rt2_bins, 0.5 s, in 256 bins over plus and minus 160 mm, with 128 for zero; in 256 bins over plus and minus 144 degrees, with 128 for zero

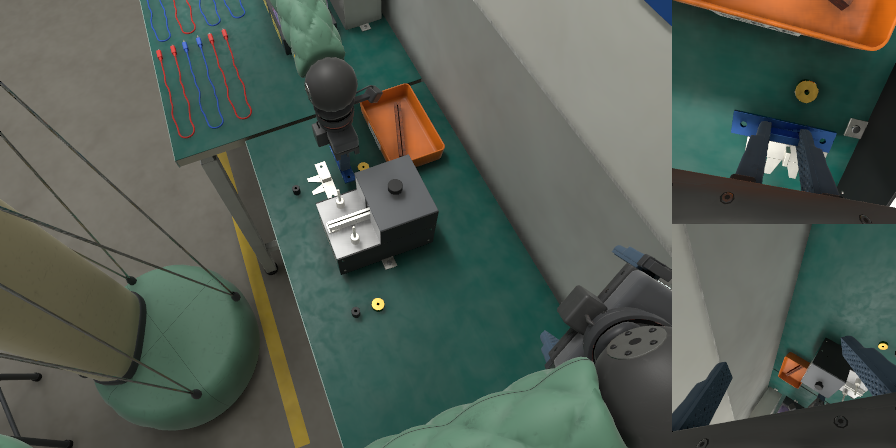R 898 -268 329, 22 56 -80, -61 -56 -56, 110. L 635 156 46, 0 0 -100, 28 -96 0, 27. Base. Camera 666 -416 836, -6 47 -88, 99 -6 -10

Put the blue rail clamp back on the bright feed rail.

0 128 128 128 128 128 128 0 129 93 213 128 128 128 255 128 128 128
